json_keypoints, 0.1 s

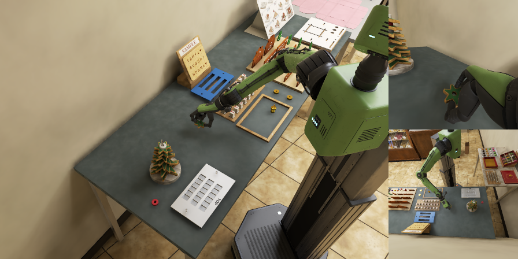R 374 -455 44, 32 22 -92, 83 -53 16, 21, tips 17 22 106, 17 71 108, 6 44 66, -10 42 59. Base. Camera 654 496 1159, -17 -63 -76, -97 25 1
{"arm": {"points": [335.3, -481.8, 154.8, 356.9, -444.5, 41.0, 390.6, -466.2, 47.5], "thumb": [16.6, 21.9, 106.4], "index": [16.7, 71.3, 107.8], "middle": [6.4, 43.7, 66.2], "ring": [-9.9, 41.5, 58.8]}, "base": [0.0, 0.0, 0.000]}

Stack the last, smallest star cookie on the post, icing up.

{"arm": {"points": [374.5, -459.8, 173.8, 405.9, -429.9, 60.4, 433.8, -453.1, 68.1], "thumb": [15.8, 23.7, 105.5], "index": [17.0, 67.8, 106.7], "middle": [6.4, 43.7, 66.1], "ring": [-9.9, 41.7, 58.9]}, "base": [-0.1, 0.0, 0.000]}
